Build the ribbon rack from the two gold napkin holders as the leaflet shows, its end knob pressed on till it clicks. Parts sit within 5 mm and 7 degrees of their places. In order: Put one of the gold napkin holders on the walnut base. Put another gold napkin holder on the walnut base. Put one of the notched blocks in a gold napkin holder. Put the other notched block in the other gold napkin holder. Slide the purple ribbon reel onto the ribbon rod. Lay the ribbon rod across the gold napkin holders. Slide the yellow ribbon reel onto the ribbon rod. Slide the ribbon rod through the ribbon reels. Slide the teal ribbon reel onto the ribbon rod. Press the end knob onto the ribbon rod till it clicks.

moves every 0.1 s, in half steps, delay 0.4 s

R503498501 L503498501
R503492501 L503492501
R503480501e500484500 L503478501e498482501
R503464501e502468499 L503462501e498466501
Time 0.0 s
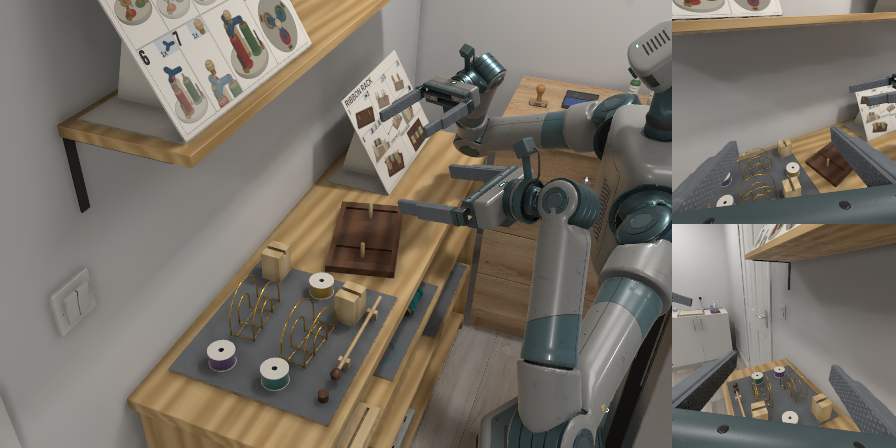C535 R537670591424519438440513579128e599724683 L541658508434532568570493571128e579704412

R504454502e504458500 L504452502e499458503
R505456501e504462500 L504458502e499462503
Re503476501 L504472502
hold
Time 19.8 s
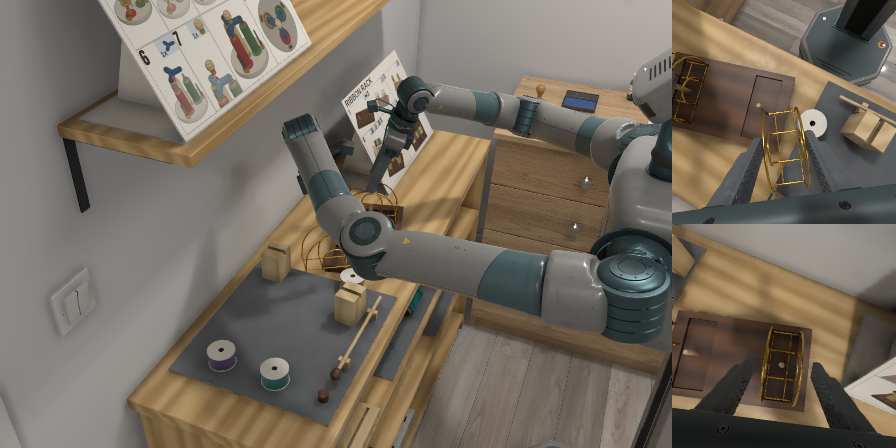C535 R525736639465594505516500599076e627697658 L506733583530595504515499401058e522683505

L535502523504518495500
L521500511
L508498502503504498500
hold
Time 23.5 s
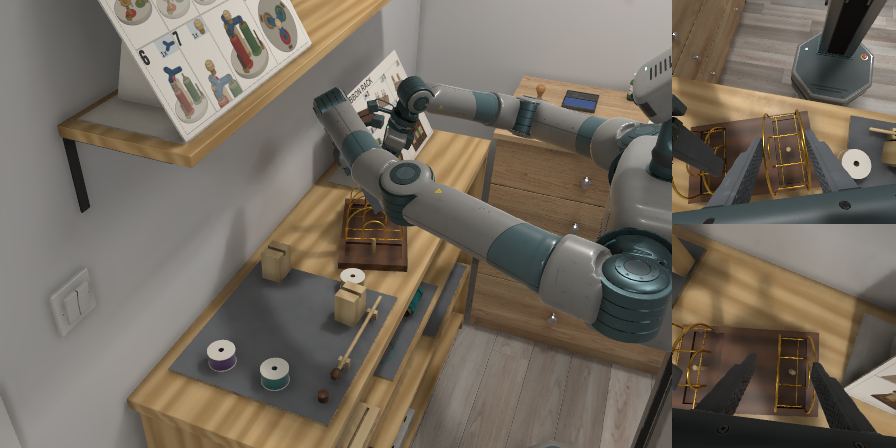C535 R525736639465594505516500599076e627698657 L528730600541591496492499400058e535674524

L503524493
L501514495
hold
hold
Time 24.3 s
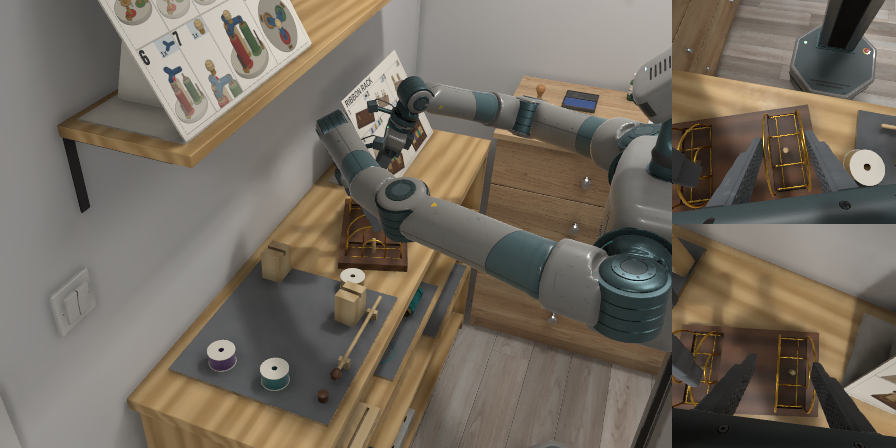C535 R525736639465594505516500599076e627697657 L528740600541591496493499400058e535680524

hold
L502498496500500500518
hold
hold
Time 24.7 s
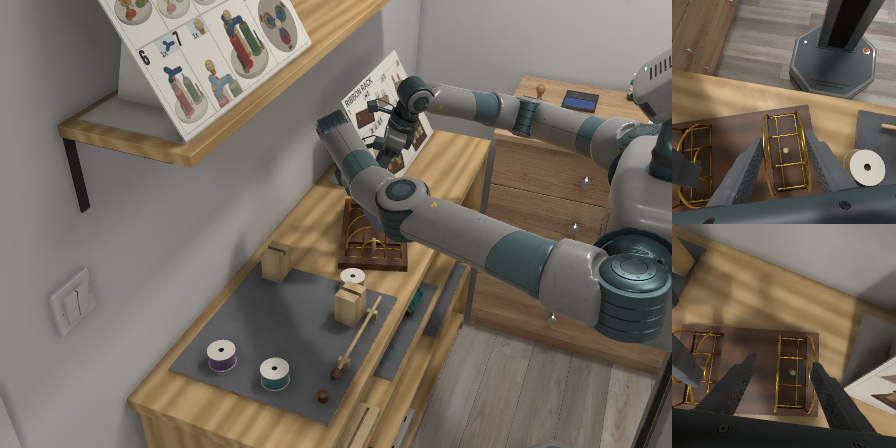C535 R525736639465594505516500599076e627698657 L528740600541591496493499400058e535680523

hold
L501494495
L499476494
L494454494
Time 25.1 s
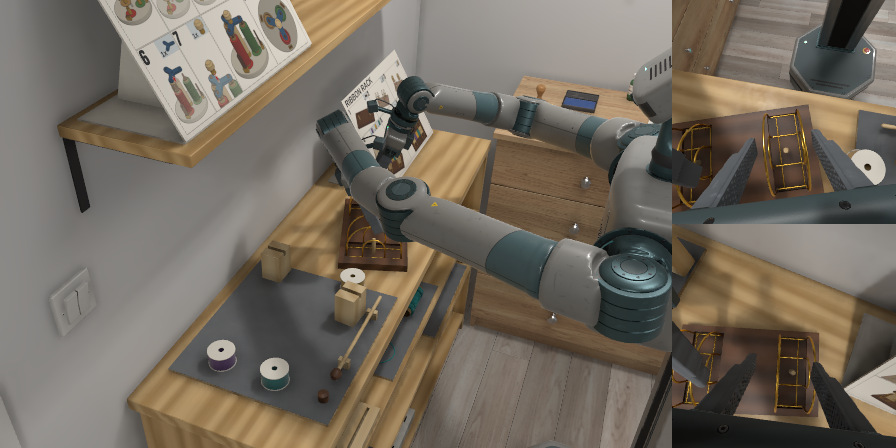C535 R525736639465594505516500599076e627698657 L528740600541591496493499400076e535680524

L485428486500496500500
R499496494501500502510 L477418477501490502510
R482498478500502500500 L465438453499478503500
R463500457502506499500 L458468430499468505500
R435504431502508499500 L454498408497460507500
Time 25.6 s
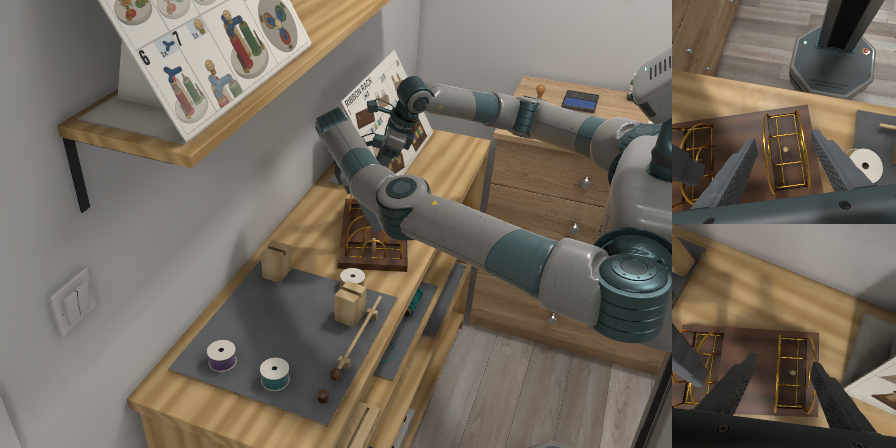C535 R525736639465594505516500599076e627698657 L527734599541591496493499400076e535676524

R415506413502512499500 L451512399497454507500
R404506402500512500500 L453518395497452507500
R399506397500514500500 L454520397496450505500
R398506396500514500500 L454520397498450504500
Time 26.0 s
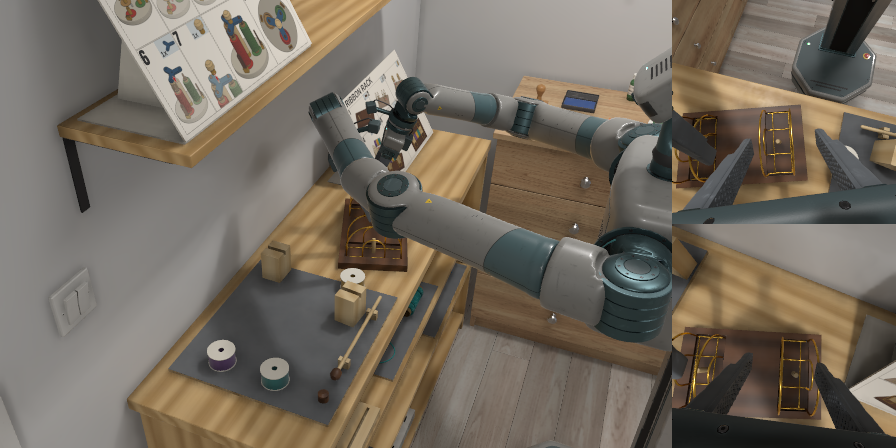C535 R522736636465594506517500598086e621698655 L522727593538592500505498400086e524675510

R398508393500514500500 L452522396498450504500
R396506392501514502500 L449520395499450503500
R396506392503514501500 L451522394498450501500
R396506392503514501500 L452520396500450500500
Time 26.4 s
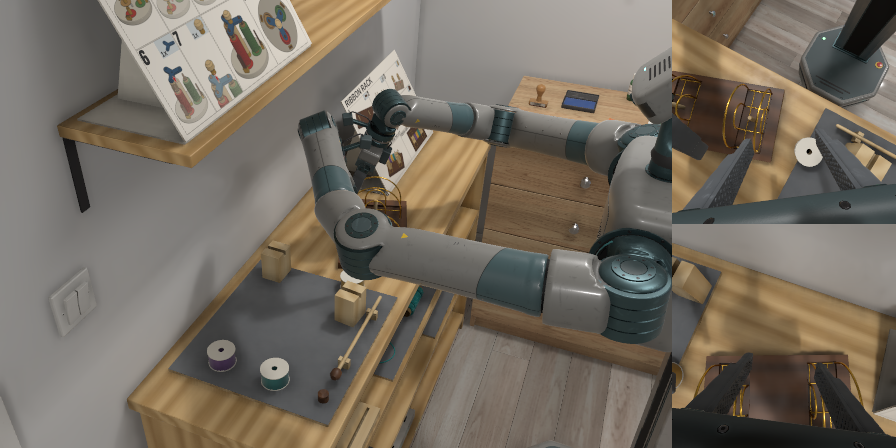C535 R507737621467594508524500597086e602700644 L514730577533594508531497405086e512681487

R397506394501514502500 L452520396500450500500
R400508396501514502500 L452520396502450499500
R404506402501514502500 L451520399503450498500
R419506416501512502500 L451520399502450496500
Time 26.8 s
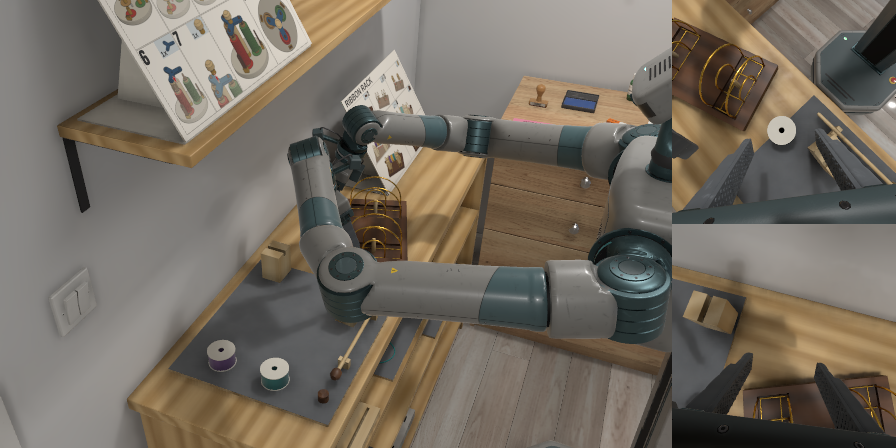C535 R488739601468594511533500594086e584698628 L505734558528595517559497420086e507685465

R435504431501510502500 L451520399504452495500
R461500458 L452518401504452495500
L455518406504454495500
L462514420502460496500
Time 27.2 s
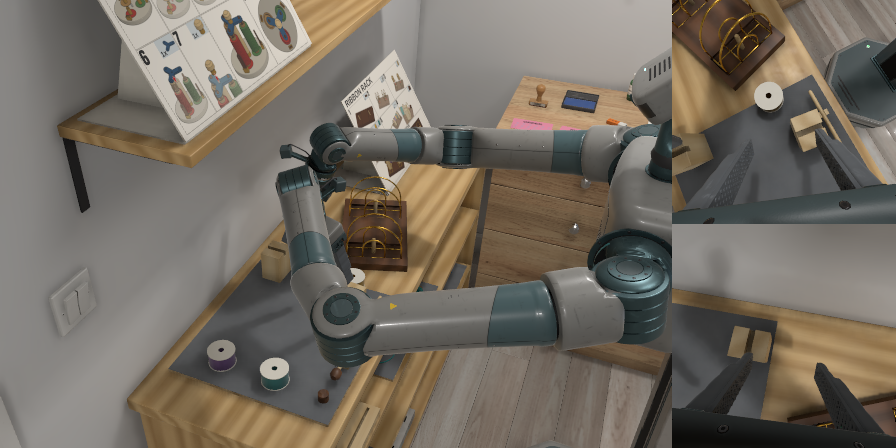C535 R473741587469594514539499592086e569695609 L498737544523594525577498437086e507688444

R501498502 L472510438501468497500
L484506461
L493502481500490500500
hold
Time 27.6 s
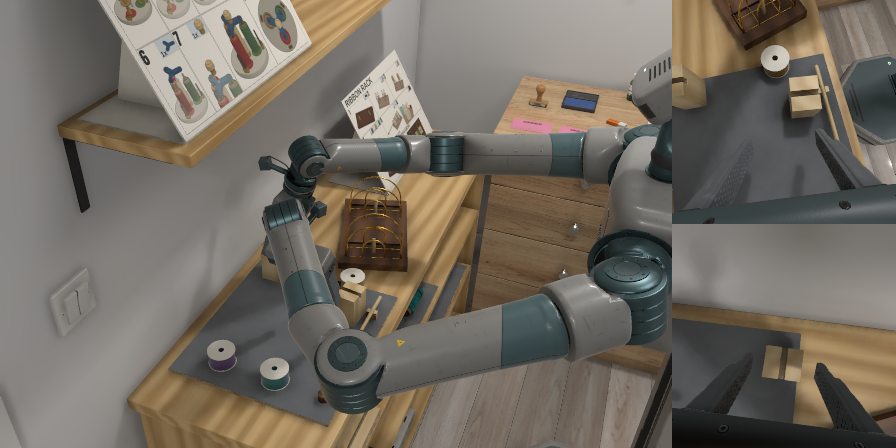C535 R467741580470594515543499591086e565693601 L490741528518593533591497459086e510691426

hold
L503498501
hold
hold
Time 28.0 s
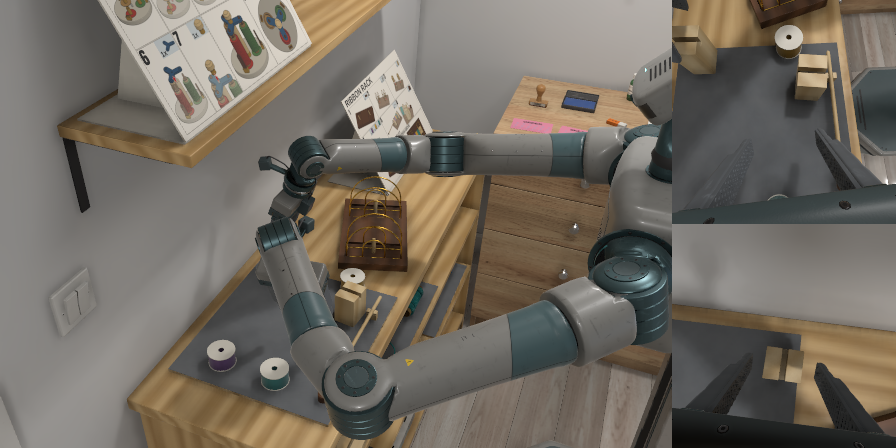C535 R466741580469594515542499591086e565693601 L486742521515593535595496470086e511691421

hold
R504498502 L500498504
R505498504 L501498506
L501498506
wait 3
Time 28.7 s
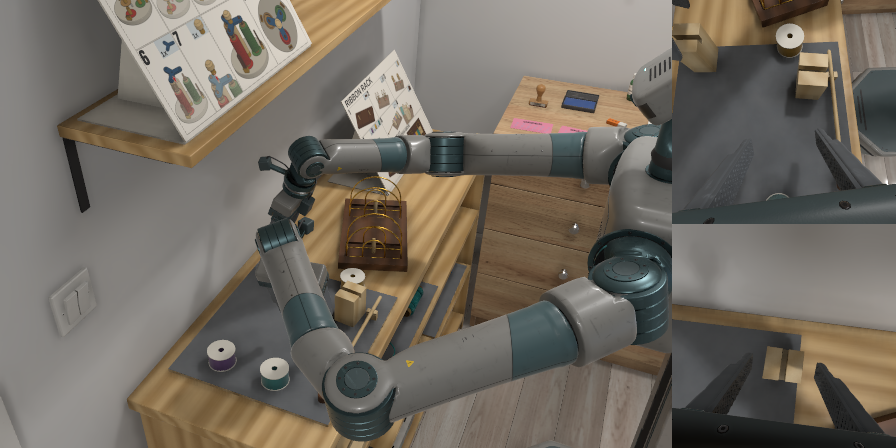C535 R467741580469594515542499591086e565693602 L486742521515593535595496470086e511691421

R501514502
R497532502498500501500
R495548503
R493554504
R495550503
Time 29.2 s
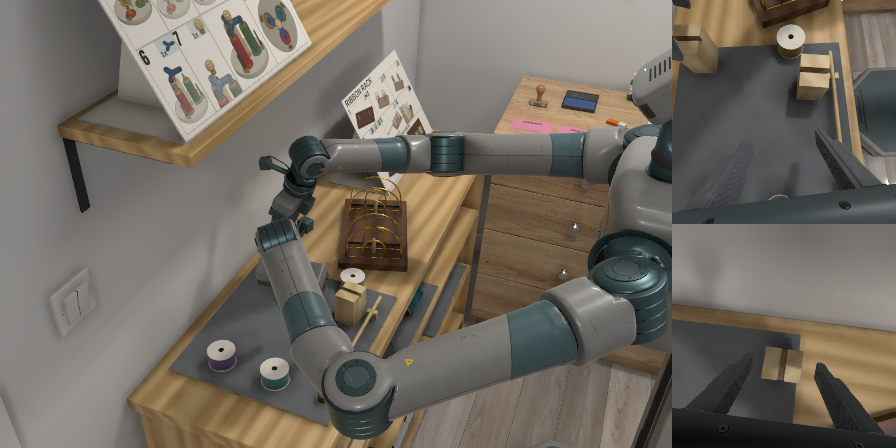C535 R467741580469594515542499591086e565693602 L486742522515593535595496470086e511691422

R495540503
R499526503
hold
hold
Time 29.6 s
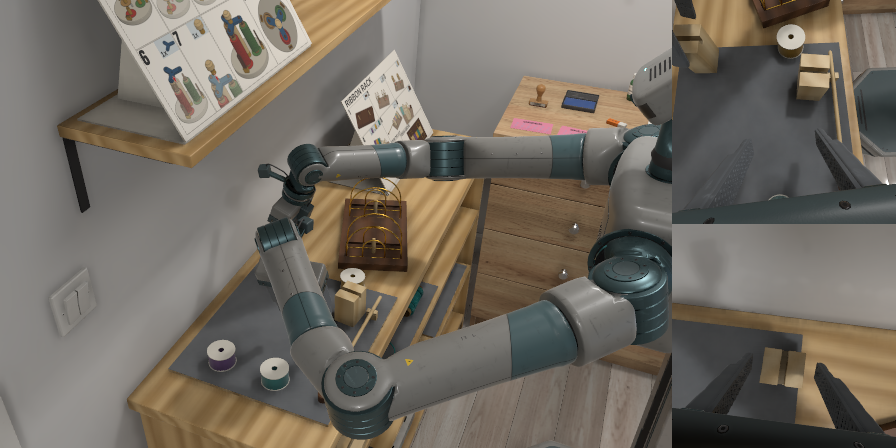C535 R465749581469594515542500591086e566697600 L486742522514593535595496470086e511691422

R504498502500502500460
R503498501500502500460
R503496501500500500460
R503496501500500500490
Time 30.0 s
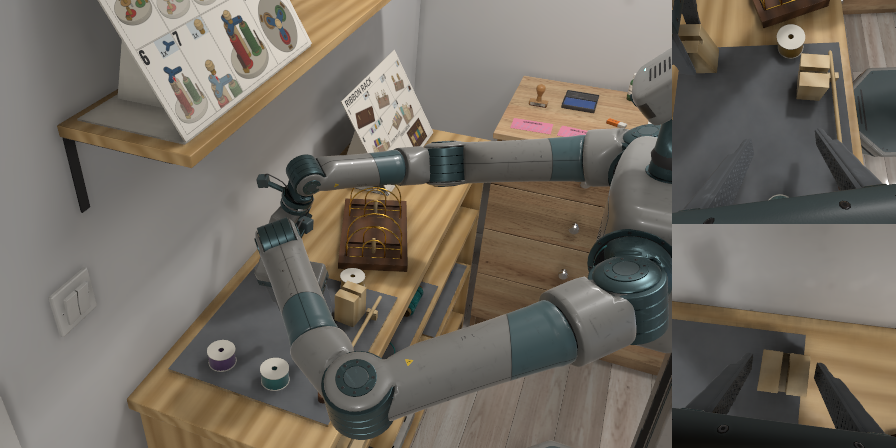C535 R465753581469594515542500591086e566699600 L486742522515593535595496470086e511691421

R503496501500500500490
R503496501500500500490
hold
hold
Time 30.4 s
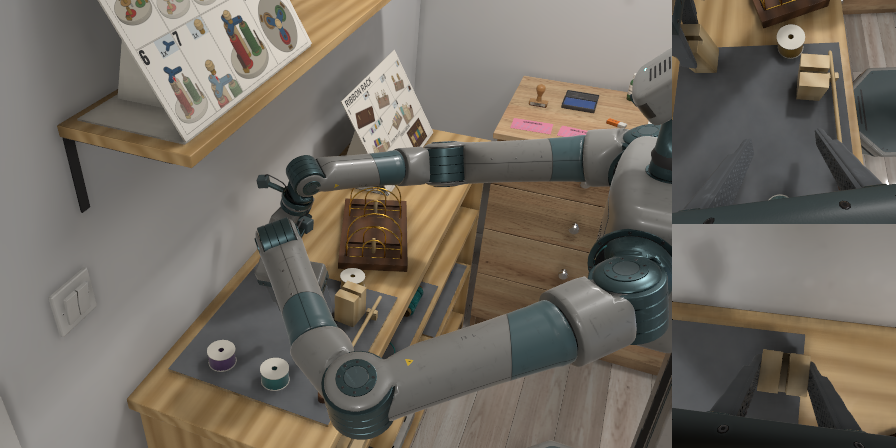C535 R465754581469594515543500590058e566698600 L486742522515593535595496470086e511691421

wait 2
R504472502 L508498505498492501500
R508446505500496500500 L513498511497482499500
R514420512499488498500 L522496517496472500500
R525408518500480496500 L528496523494462501500
R533412527500470496500e511466542 L532496525491456501500
R541424534500462493500e517472548 L533496527491454501500e493490520
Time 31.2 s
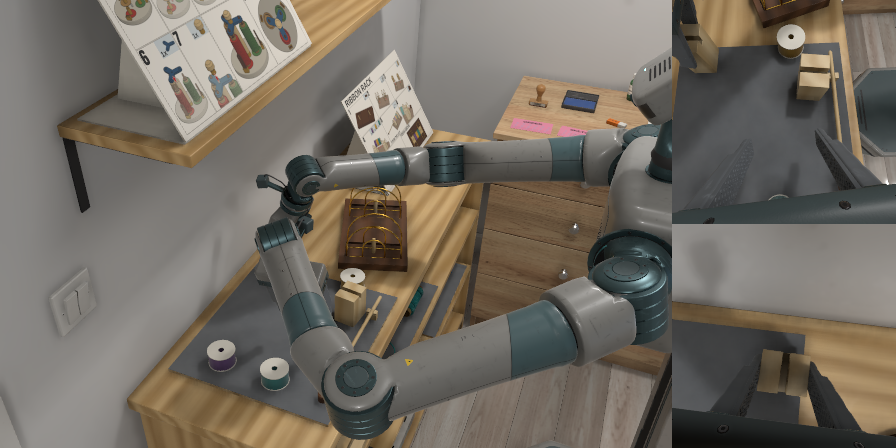C535 R464752581469594515543500590058e566697600 L486742522514593535596496472086e511691421

R547434539499456491500 L533496527491452501500
R549436543501452490500 L533496527492452502500
R549436543501452490500 L533496527494452501500
R551436542501450490500 L534496526494452501500
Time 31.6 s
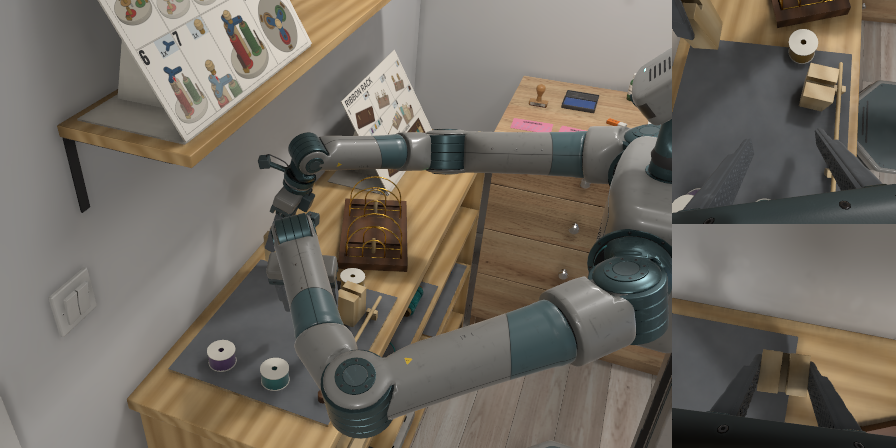C535 R469737585470595511529499596058e568691607 L491742526506594533600496495086e511691423

R551438542499450491500 L534496526497452502500
R552442544499450491500 L534496526497452502500
R554448547499452491500 L533496527498452504500
R558458549499452491500 L533496527499452503500
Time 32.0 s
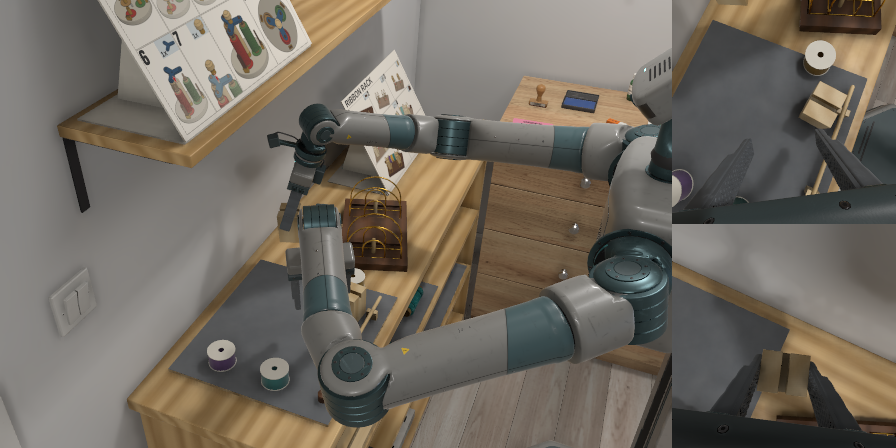C535 R476727592473596504503497600058e572686616 L496742530497596529597497522086e510689427

R560472553499452494500 L533496527500452504500
R563482555499450494500 L532496525503452505500
R565490557498450497500 L534496526503452505500
R566494559496450498500 L533496524503452505500
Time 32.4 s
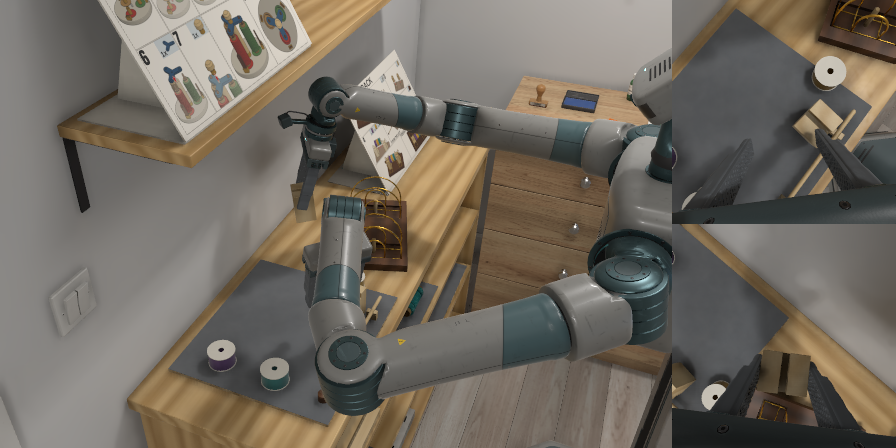C535 R484719599477597497475498597058e577681624 L501742534488596526588499547086e508690433

R567498560495450499500 L533496524503454505500
R567500560495450499500 L531496524503456505500
R568500559496450500500 L526496520503462505500
R567502558496452500500 L521496515505470504500
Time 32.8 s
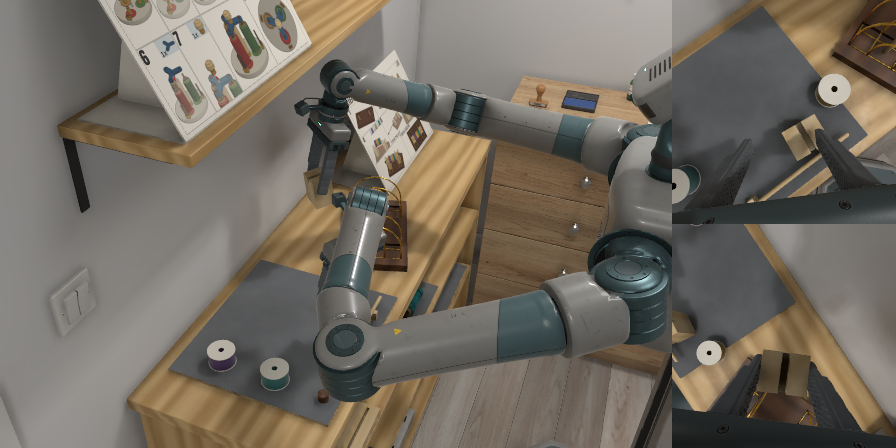C535 R492717607481598491452499588058e584681633 L505741538480595523575500567086e508691441

R567504558494452501500e554498543 L514498508502480503500
R566506556494452501500e551496539
R565508557493450504500e550496537
R565510557493450504500e546506531
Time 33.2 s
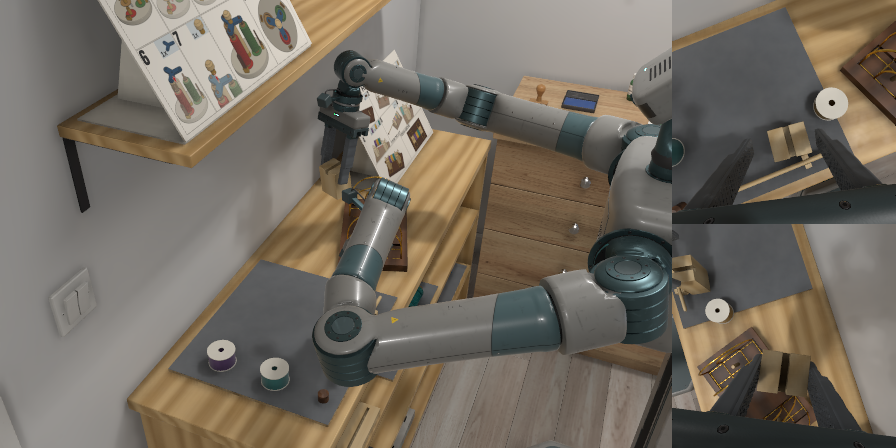C535 R503718617485597483430501571058e593682641 L509741542472594519557500582086e508692449

R565514557493450504500e544508527
R563516555493452504500e542508524
R563516555491454505500e546496526
R560516550491456505500e539492523
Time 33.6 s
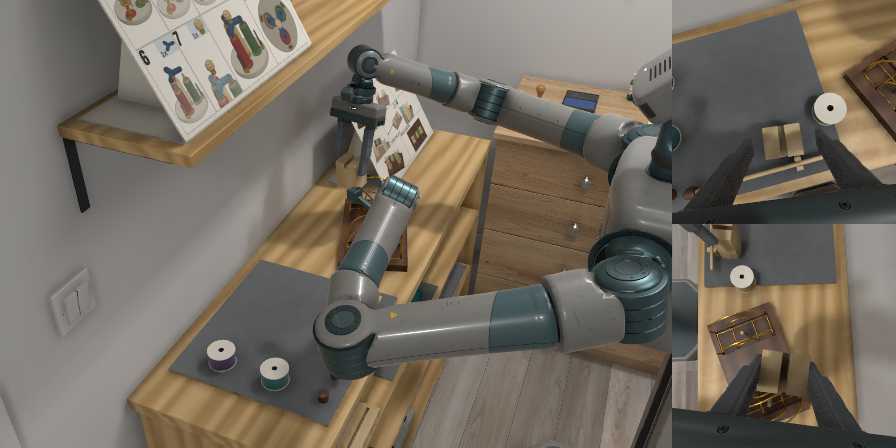C535 R514719628489596475412502547058e602682648 L510741543470594517551500586086e508693451

R553514545493462504500
R541510534496468505500
R526506520
L501498497
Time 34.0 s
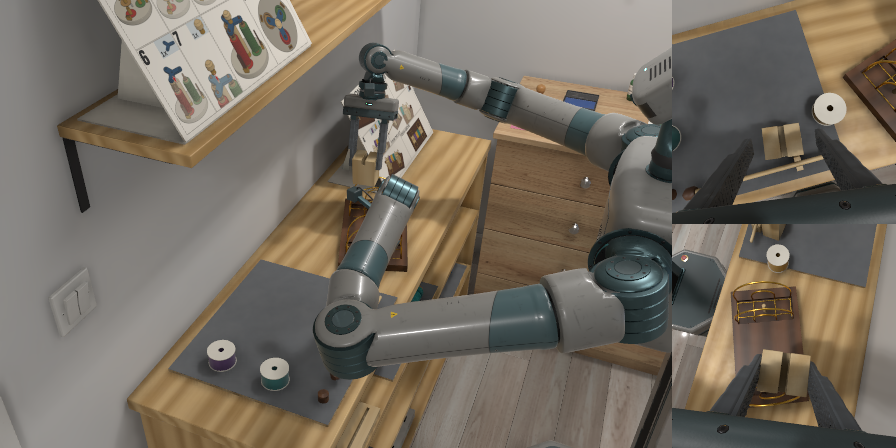C535 R523722636493595470403501525058e610682653 L510741543470594517551500586086e508693451

R505498501
hold
hold
hold
